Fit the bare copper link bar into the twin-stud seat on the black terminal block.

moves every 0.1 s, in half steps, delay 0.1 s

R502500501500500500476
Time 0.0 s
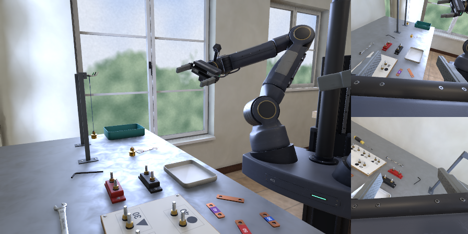C510 R512500458432522430429457556110e626464487 L564502342433523570571497570110e653458353

R501512487500500496500
R501530468498500488500 L501498503
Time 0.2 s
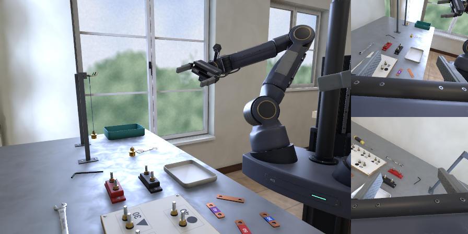C510 R512500458432522430429457556110e626464487 L564503341433523570571497570110e653458352

R504552445498498480500 L501498503
R507568429500496474500
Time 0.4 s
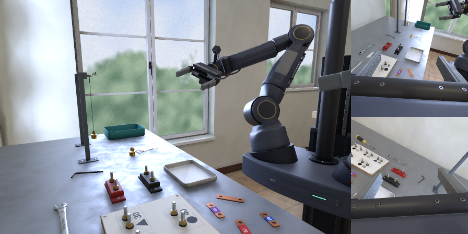C510 R512504453433525430427461556103e625464487 L564502342433523570571497570110e653458353

R511578420504494471500
R514578417506492470500
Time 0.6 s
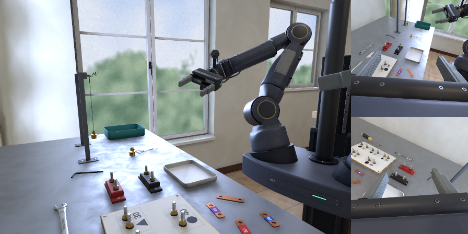C510 R513512444438533429422469554086e622462487 L564502342432523570571497570110e653458353

R517576416510490472500
R521574417514490473500
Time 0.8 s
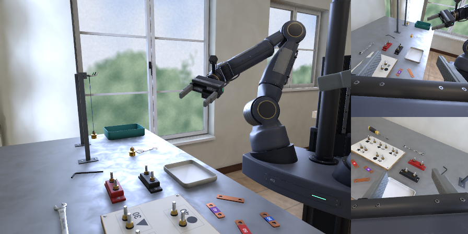C510 R514521435444541428417477551086e616460488 L564502342432523570571497570110e653458353

R523574416517488475500
R524572419516488479500
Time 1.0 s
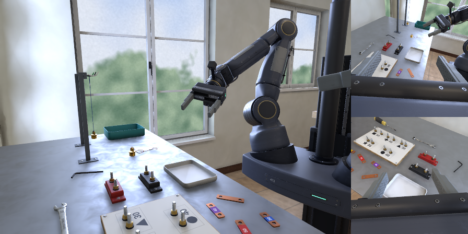C510 R516529426451551429413482547086e608457490 L564502342432523570571497570110e653458353

R529574419516488479500
R531572420517488481500
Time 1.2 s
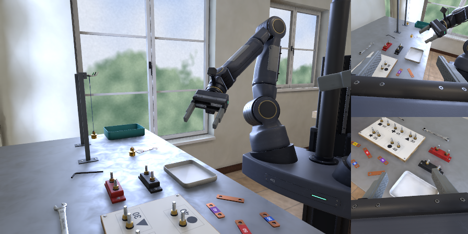C510 R519537417459559430410487542086e597455491 L564502342432523570571497570110e653458353

R533568418516490483500
R536566417515490485500
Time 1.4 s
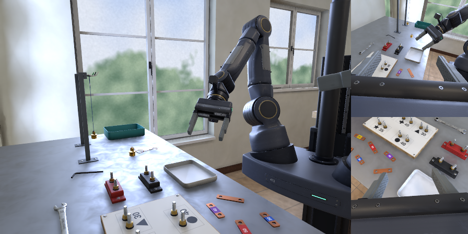C510 R522545408466566433408491537086e583453491 L564502342432523570571497570110e653458353

R540566417513492484500
R543562421513494486500
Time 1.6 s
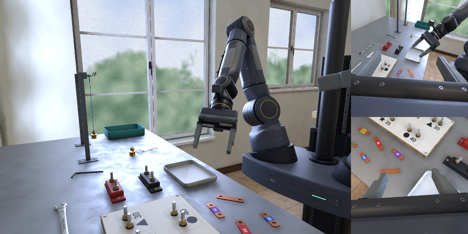C510 R526553399473572436406494533086e566454489 L564502342432523570571497570110e653458353

R541556431509496489500
R533550444508500492500
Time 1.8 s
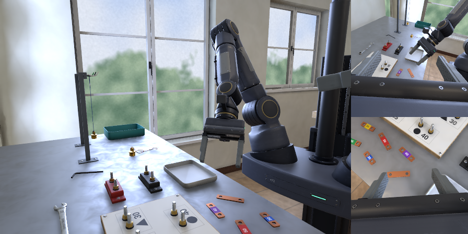C510 R531560390478576439405498531086e549458483 L563503342432523570571497570110e653458353

R522540464506504496500
R516530479504504495500
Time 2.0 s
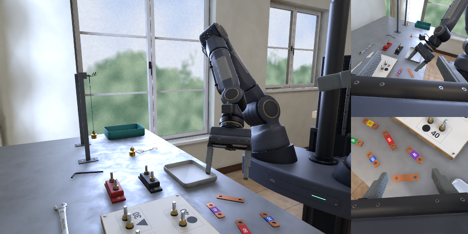C510 R534565385479578441405499532086e538463476 L564502342432523570571497570110e653458353

R508516492503504497500
R503506499
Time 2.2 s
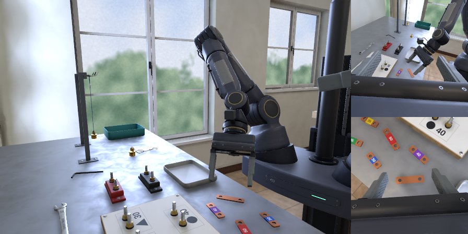C510 R535568383480579443406500534086e532466471 L564503342432523570571497570110e653458353

hold
hold
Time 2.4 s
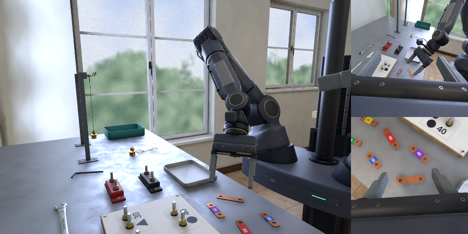C510 R535568382479580443406500534086e531467470 L564502342433523570571497570110e653458353

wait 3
R501498503
hold
hold
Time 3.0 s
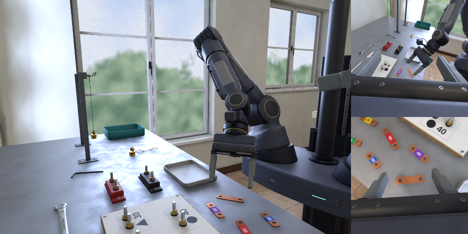C510 R535568383479580443406500534086e531467470 L564502342433523570571497570110e653458353

R502502501
R502516501
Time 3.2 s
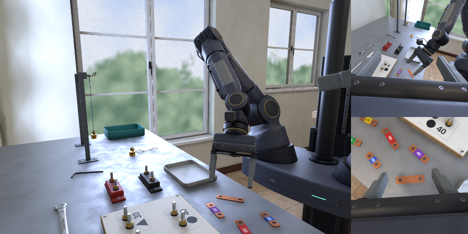C510 R535568383479580443406500534086e532467470 L564502342433523570571497570110e653458353

R503530499500498500500
R501534498
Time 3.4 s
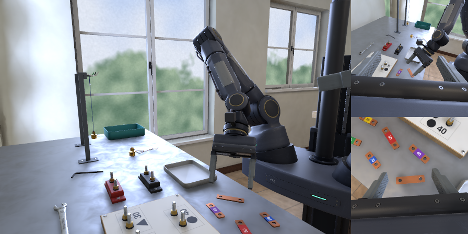C510 R535570383479580443406500534086e530468469 L564502342433523570571497570110e653458353

R502530501
R501522503
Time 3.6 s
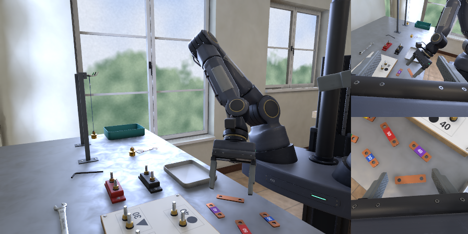C510 R535574382480580443406500533086e525472467 L564503342433523570571497570110e653458353

R501514503499500502494
R502508501
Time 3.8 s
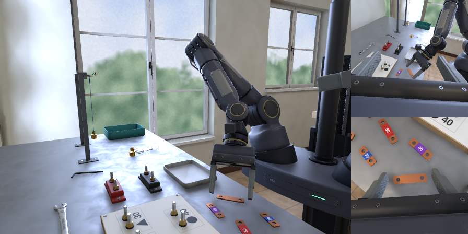C510 R535576382480580443406500533086e523475466 L564503342433523570571497570110e653458353

hold
hold
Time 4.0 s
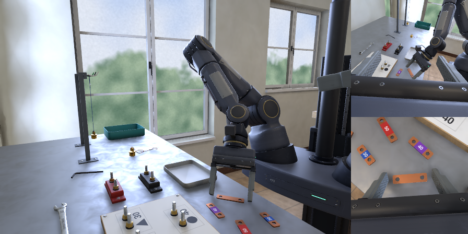C510 R535577382479579443406500533086e521476465 L564502342433523570571497570110e653458353

R501500503500500500500
hold
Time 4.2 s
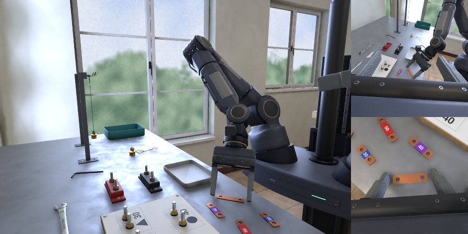C510 R535577382479579443406500533080e521476465 L564502342433523570571497570110e653458353

R501500503500500500485
hold
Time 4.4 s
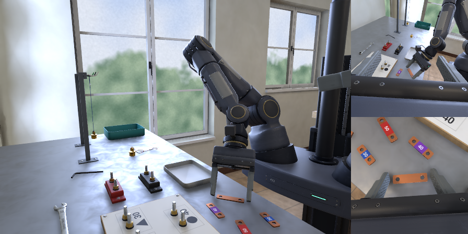C510 R535577382480579443406500533080e521476466 L564502342433523570571497570110e653458353

hold
hold
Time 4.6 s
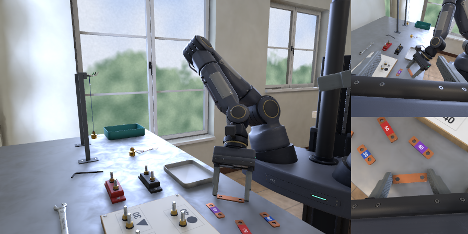C510 R535577382480579443406500533070e521476466 L564503342433523570571497570110e653458353

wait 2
R499482502
R497462503500504500500
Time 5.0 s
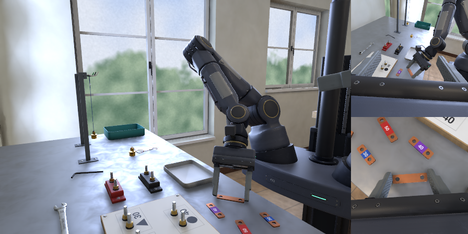C510 R535577382480580443406500533070e521476466 L564503342433523570571497570110e653458353

R487440505500512500500
R473426512500522500500
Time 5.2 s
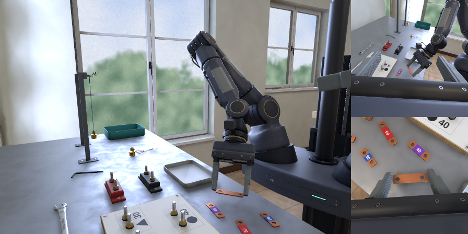C510 R534572383478580443407500536070e525472467 L564502342433523570571497570110e653458353

R451428522500528500500
R428440530500532500500
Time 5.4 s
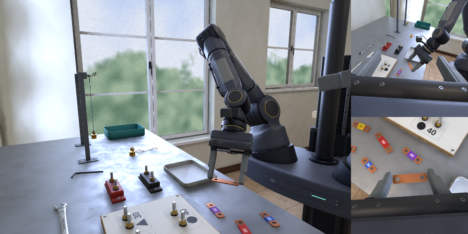C510 R530564384473580446410500544070e534465471 L564502342433523570571497570110e653458353

R410462537500534500500
R402476540500534500500
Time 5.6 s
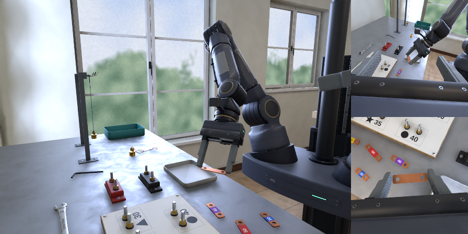C510 R522558388467580449416500555070e541461476 L564502342433523570571497570110e653458353

R404488541500534500500
R401494542499536502500
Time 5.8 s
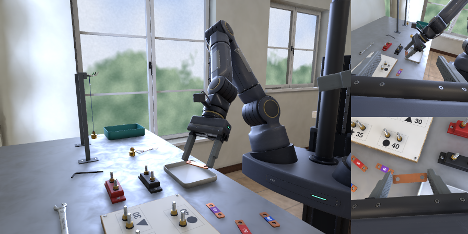C510 R511557392461580454424500565070e543460479 L564503342433523570571497570110e653458353

R401500542499534502500e481512505
R403504543500532500500
